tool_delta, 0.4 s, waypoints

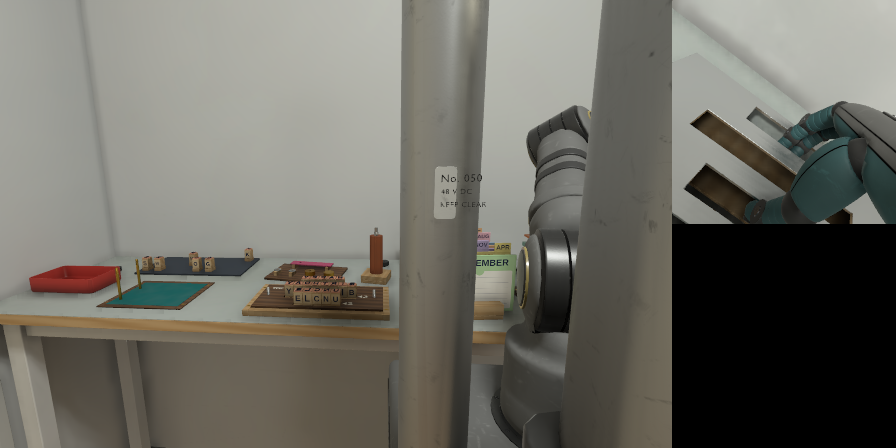R 548 272 818, -22 98 3, 12 0 99, 48, tips 13 9 104, 18 71 105, 4 70 105. Base. Camera 292, 0 18 98, 100 2 0

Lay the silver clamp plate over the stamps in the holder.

R501500496500500500484t500505500i500496500m500499500 B500500500
